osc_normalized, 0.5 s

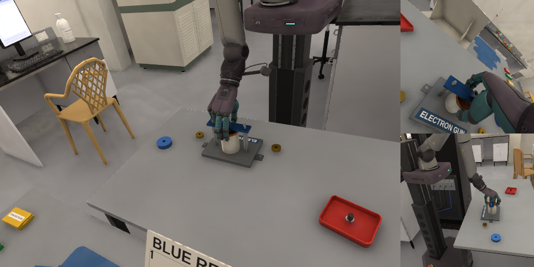R 497 42 89, 2 -1 -100, 99 13 2, 55, tips 15 10 124, 24 81 126, 6 81 126, -10 43 56, -22 42 51. Base. Camera 1027 426 578, -58 -56 -60, -60 79 -15

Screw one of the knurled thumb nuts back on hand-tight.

[-0.162, 0.272, 0.291, 0.008, 0.012, 0.147, -0.55, 0.003, -0.044, 0.001, 0.001, 0.061, 0.001, 0.000, 0.060, 0.001, 0.001, -0.016, 0.038, 0.004, -0.020, 0.038, 0.000, 0.000, 0.000]
